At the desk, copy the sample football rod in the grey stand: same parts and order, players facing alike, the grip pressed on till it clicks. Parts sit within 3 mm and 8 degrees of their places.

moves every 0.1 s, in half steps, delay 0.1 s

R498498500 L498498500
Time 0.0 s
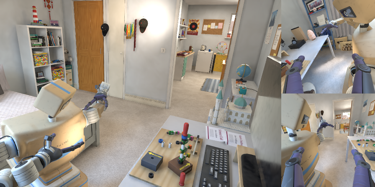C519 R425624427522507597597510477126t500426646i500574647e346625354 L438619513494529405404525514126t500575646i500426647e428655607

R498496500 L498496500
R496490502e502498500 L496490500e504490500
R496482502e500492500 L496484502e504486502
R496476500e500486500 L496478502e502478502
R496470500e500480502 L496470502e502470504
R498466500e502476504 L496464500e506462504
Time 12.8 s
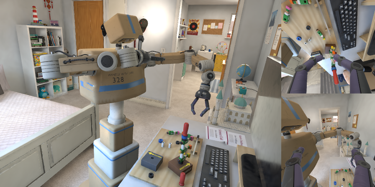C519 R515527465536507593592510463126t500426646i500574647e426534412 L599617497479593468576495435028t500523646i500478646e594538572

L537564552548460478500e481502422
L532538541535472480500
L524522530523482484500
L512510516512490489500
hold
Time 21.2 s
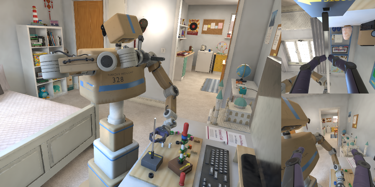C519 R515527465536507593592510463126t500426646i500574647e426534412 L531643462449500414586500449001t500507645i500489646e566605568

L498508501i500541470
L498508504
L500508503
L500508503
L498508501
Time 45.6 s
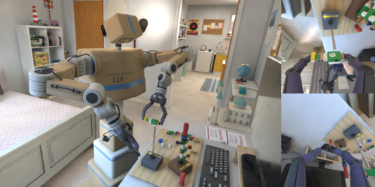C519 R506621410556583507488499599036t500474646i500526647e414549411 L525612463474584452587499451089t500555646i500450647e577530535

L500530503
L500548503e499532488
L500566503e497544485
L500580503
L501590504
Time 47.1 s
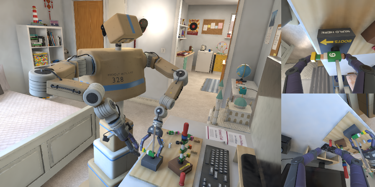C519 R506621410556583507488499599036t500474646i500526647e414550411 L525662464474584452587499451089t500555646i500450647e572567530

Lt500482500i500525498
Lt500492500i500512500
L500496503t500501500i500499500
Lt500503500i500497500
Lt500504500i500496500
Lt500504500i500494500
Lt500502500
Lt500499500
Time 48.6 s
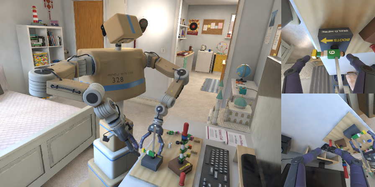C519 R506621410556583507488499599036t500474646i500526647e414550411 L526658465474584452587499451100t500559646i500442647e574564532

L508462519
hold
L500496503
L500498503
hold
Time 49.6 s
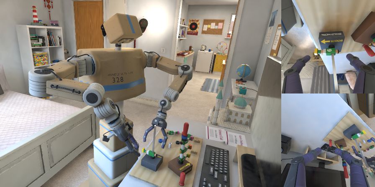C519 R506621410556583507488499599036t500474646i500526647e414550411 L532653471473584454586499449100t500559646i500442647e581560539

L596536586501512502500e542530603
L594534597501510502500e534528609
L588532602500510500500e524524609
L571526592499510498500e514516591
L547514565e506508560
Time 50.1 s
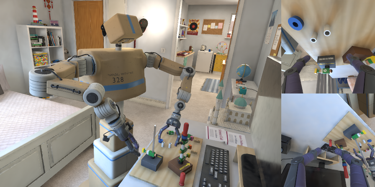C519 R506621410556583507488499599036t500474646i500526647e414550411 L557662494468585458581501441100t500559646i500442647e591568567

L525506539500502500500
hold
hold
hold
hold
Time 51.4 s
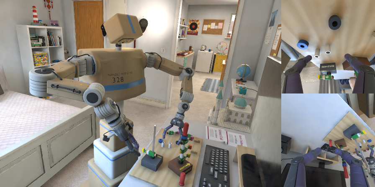C519 R506621410556583507488499599036t500474646i500526647e414550411 L563668502467585458579500439085t500551646i500449647e592571574

L496530498i500512500
L496520498499500498500t500496500i500512500
Lt500493500i500512500
Lt500492500i500512500
Lt500488500i500505500
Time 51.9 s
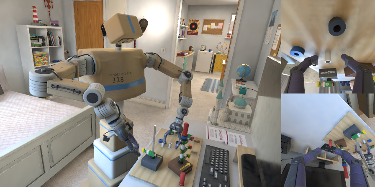C519 R506621410555583507488499599036t500474646i500526647e414550411 L562675501467585458579500439060t500543646i500466647e589576571

Lt500488500i500505500
Lt500496500i500502500
L500498503t500499500i500508499
Lt500497499i500512498
Lt500498500i500502500
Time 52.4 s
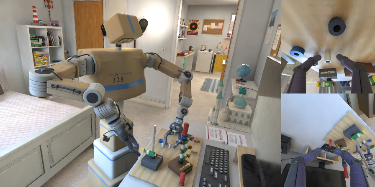C519 R506621410556583507488499599036t500474646i500526647e414550411 L562675501468585458579500439040t500531646i500475647e589576571

Lt500495500i500504500
Lt500496501i500503501
Lt500496500
Lt500495500i500504500
Lt500495500i500505500
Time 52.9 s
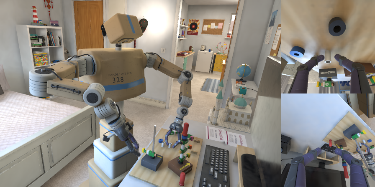C519 R506621410556583507488499599036t500474646i500526647e414550411 L562675501468585458579500439025t500525646i500483647e589576571

Lt500495500i500505500
Lt500495500i500505500
Lt500495500i500505500
Lt500499499i500502499
Lt500497498i500507497
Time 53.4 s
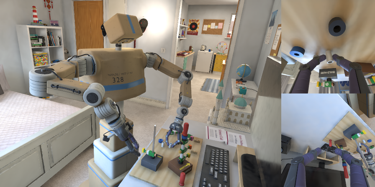C519 R506621410556583507488499599036t500474646i500526647e414550411 L562675501468585458579500439015t500519646i500487647e589576571

Lt500494497i500512494
Lt500491497i500513494
L498488501i500512495
L498466501
L497440500
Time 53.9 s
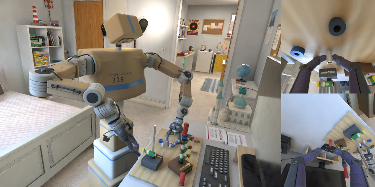C519 R506621410556583507488499599036t500474646i500526647e414550411 L562674501468585458579500439012t500518645i500489646e590575571

L494416495
L488402487500498500500
L480396480500496500500
L475394471501494502500e510446483
L470398465501492502500e506448471
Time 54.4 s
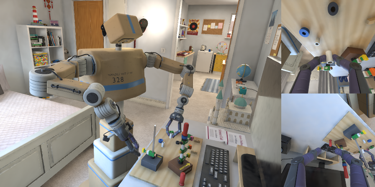C519 R506621410556583507488499599036t500474646i500526647e414550411 L560652498469585457580499440012t500518645i500489646e594564575

L464398460500490500500e502448462
L460404455500490500500
L458408452501490502500
L453412445501490502500
L451420442500488500500
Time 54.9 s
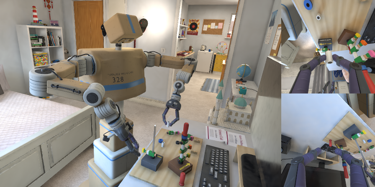C519 R506621410555583507488499599036t500474646i500526647e414549411 L551626487473585454585500448012t500518645i500489646e594550565

L446424435500488500500
L443436435500488500500e460450418
L441450432500488500500e455462417
L445468434500490500500e451478422
L457488447498492501500
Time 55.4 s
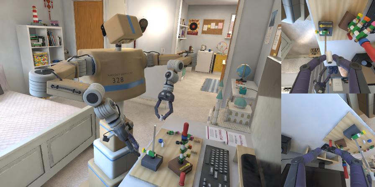C519 R506621410555583507488499599036t500474646i500526647e414550411 L537609469478585452591500458012t500518645i500489646e585538544

L472502468
L487500489
L496498501
hold
hold
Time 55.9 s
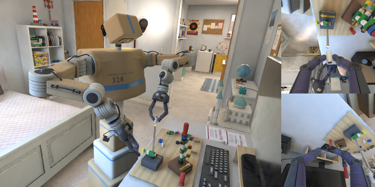C519 R506621410556583507488499599036t500474646i500526647e414550411 L530608460479585451592500461012t500518645i500489646e579537535

hold
hold
L504498505
hold
hold
hold
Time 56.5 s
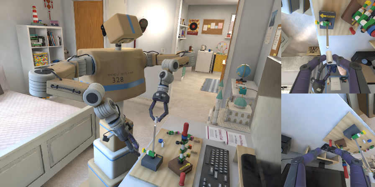C519 R506621410556583507488499599036t500474646i500526647e414550411 L530608460479585451592500461012t500518645i500489646e579537535

L495504506496500491500
L490510507494500485500
L492514506496498488500
L498518504498498494500
L501522504
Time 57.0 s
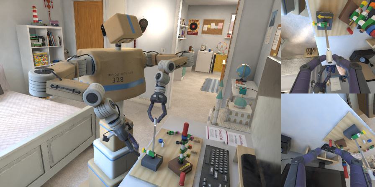C519 R506621410556583507488499599036t500474646i500526647e414550411 L529611461487585449592492462012t500518645i500489646e577538532

L501524504
L500534503
L500550503
L500568503
L500584503e498558497
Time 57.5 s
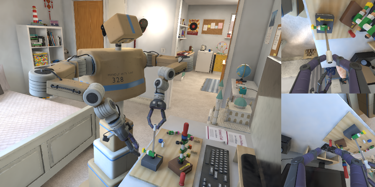C519 R506621410556583507488499599036t500474646i500526647e414550411 L529622461487585449592491462012t500518645i500489646e577544532

L501592504
L501592504
L500590503
L500584503
L501564504
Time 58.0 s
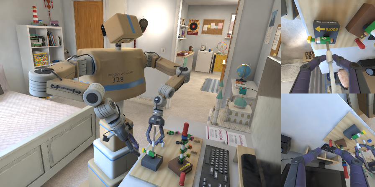C519 R506621410556583507488499599036t500474646i500526647e414549411 L529647461487585449592492462012t500518645i500489646e575562531

L501546504
L500522503
hold
hold
Lt500494498i500509496
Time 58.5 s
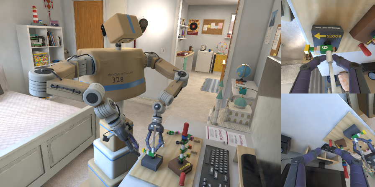C519 R506621410556583507488499599036t500474646i500526647e414549411 L529656461487585449592491462012t500518645i500489646e573569532

Lt500498499i500503499
Lt500501500i500499500
Lt500503500i500497500
Lt500505500i500495500
Lt500518500i500478500
Lt500527500i500469500
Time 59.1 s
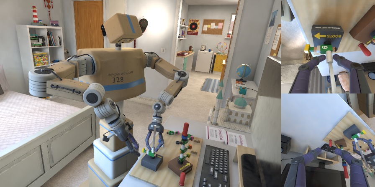C519 R506621410556583507488499599036t500474646i500526647e414550411 L529656461487585449592491462021t500523646i500485646e573569532

Lt500534500i500462500
Lt500529500i500467500
Lt500517500
hold
Lt500501500
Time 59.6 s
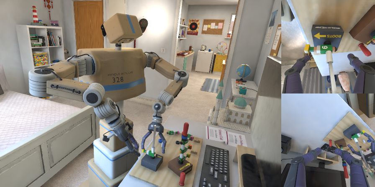C519 R506621410556583507488499599036t500474646i500526647e414550411 L529656461487585449592491462107t500563646i500440647e573569532

hold
hold
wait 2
L501494504
L504478512
L505460521e517470507
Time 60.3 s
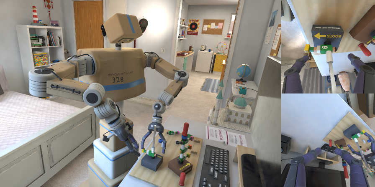C519 R506621410556583507488499599036t500474646i500526647e414550411 L529655461487585449592491462108t500563646i500438647e573569532

L507444530e525456511
L512438538500502500500
L533448553500504500500
L555464569501506502500
L565482577502508503500
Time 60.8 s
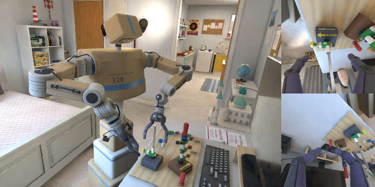C519 R506621410556583507488499599036t500474646i500526647e414550411 L533642470486585448592491461108t500563646i500438647e582559539

L573494581502510503500
L573504578500510503500
L575506577500510503500e529488602
L574510575501510504500
L575512574502510503500
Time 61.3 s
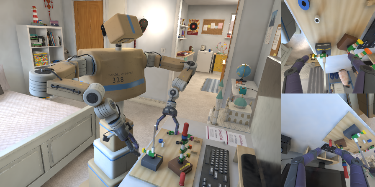C519 R506621410556583507488499599036t500474646i500526647e414550411 L552641490480584450588493454108t500563646i500438647e594556566

L576516576501510502500
L575516574500510503500
L571520572501510504500
L573522571500510503500
L574524572500510503500
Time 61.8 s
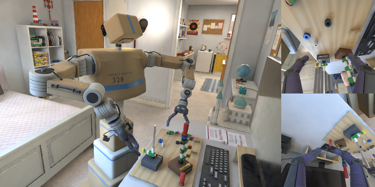C519 R506621411556583507488499599036t500474646i500526647e414550411 L573646510473584453584496445108t500563646i500438647e595555589

L573526571500510503500e497496520
L572530569502510503500e500502503
L572534566501510502500e497516500
L566542564500510503500e497532490
L558546557500510503500e499536474
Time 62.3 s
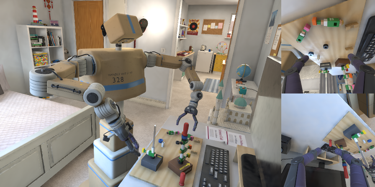C519 R506621410555583507488499599036t500474646i500526647e414550411 L593654528466583455578498437108t500563646i500438647e594557595

L541546540500508503500e501536460
L522542521
L509526509502502499500
hold
L498498501
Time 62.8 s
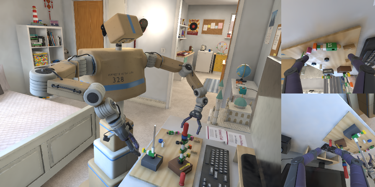C519 R507621410555583507488500599036t500474646i500526647e414550411 L603666538461582457574500433108t500563646i500438647e593565589

hold
L498500501
L495512496
L491524494
L491532494
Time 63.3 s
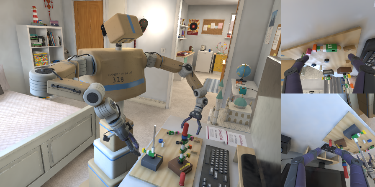C519 R506621411555583507488500599036t500474646i500526647e414550411 L603667538461582458574500433108t500563646i500438647e593566588

L492534496499498498500
L493528497
L496520498
L497508500
hold
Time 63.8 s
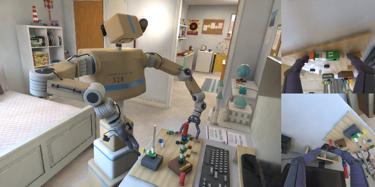C519 R507621411555583507488500599036t500474646i500526647e414550411 L601676536462582457574499433108t500563646i500438647e591573584

hold
hold
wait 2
L496496498
hold
hold
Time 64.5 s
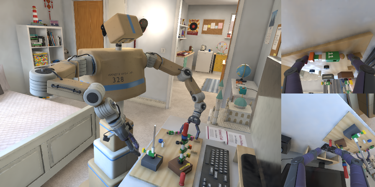C519 R507621411555583507488500599036t500474646i500526647e414550411 L601676536462582457574499433108t500563646i500438647e591573584

Lt500493500i500504500
hold
Li500504500
Li500504500
Li500504500
Lt500499500i500504500
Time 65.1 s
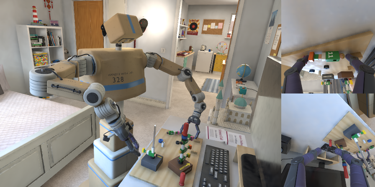C519 R506621410555583507488499599036t500474646i500526647e414550411 L601676536462582457574499433097t500556646i500443647e591573584

Lt500498500i500504500
Lt500497500i500504500
Lt500499500i500499500
Lt500495501i500509501
Lt500488500i500520500
Lt500482500i500529499
L498494501
L498474501t500482500i500528498
